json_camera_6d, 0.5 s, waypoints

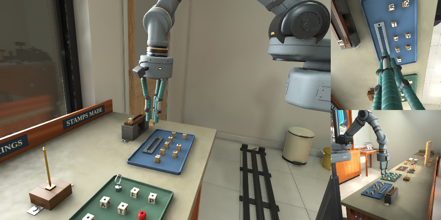R -40 25 649, -8 95 32, 97 0 23, 16. Base. Camera 342, 4 -95 -30
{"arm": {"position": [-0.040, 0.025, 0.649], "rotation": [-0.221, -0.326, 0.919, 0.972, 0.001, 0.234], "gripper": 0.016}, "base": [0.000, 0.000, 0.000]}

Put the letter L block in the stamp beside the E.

{"arm": {"position": [-0.108, -0.006, 0.739], "rotation": [-0.175, -0.350, 0.920, 0.975, 0.070, 0.212], "gripper": 0.010}, "base": [0.000, 0.000, 0.000]}
